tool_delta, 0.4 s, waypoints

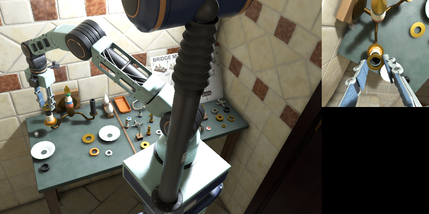R -423 872 939, -1 100 0, 94 1 -35, 39. Base. Camera 1049, 6 67 74, 100 -9 0

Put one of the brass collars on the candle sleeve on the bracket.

R500500514500500500496 B500500500
